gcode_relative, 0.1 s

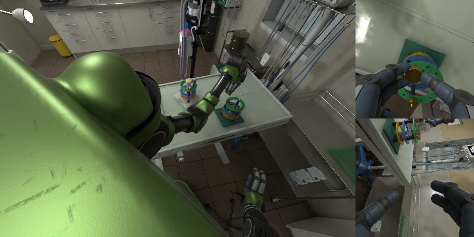R 408 -72 197, 90 40 -17, 16 7 99, 49, tips 0 -34 145, 12 33 146, -12 33 146. L 713 318 220, -3 0 -100, 99 -11 -3, 15, tips 0 17 145, 12 -15 147, -12 -14 147. Base. Head 52 57. Camera 77 56 812, 34 43 -84, 79 -62 0

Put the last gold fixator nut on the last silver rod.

T2 G91 G1 X15.2 Y-13.6 Z-3.5 A-0.1 B0.0 C-1.3 S0.5
